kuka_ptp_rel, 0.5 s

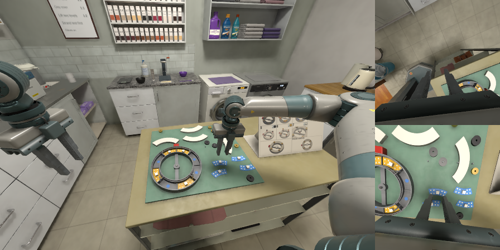R joints 100 58 -103 122 -88 83 74, 506 -303 939, 0 0 -100, -18 -98 0, 32. L joints 115 55 -96 124 -70 95 -41, 471 273 1090, 0 0 -100, 94 -34 0, 44. Torso joints 687. Base. Camera 139 -21 1427, 78 -21 -60, -26 -97 0

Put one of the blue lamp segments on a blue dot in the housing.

R: PTP_REL {A1 -3.02, A2 -0.12, A3 -1.02, A4 -0.24, A5 -3.22, A6 -2.23, A7 0.25}
L: PTP_REL {A1 -0.02, A2 0.04, A3 0.00, A4 -0.03, A5 -0.01, A6 0.00, A7 -0.06}
SET_base({forward 0.0, left 0.3, turn_left 0.05})
